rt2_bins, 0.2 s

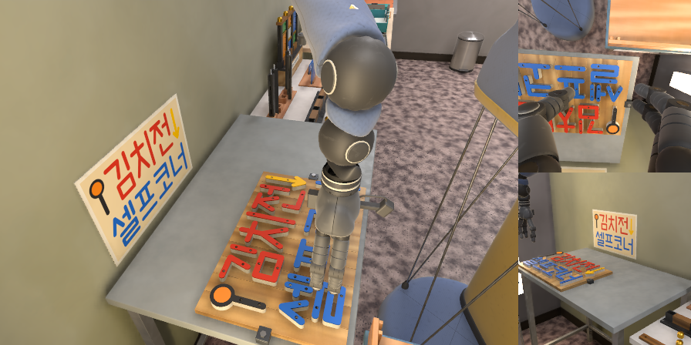R 577 244 190, 0 0 -100, 31 95 0, 102, tips 0 -63 177, 15 61 178, -15 62 178. Base. Camera 685 655 724, 4 -78 -62, -100 0 -5

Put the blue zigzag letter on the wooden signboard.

1 128 128 128 128 128 128 83 128 128 128 128 128 128 128 128 128 128 128 128
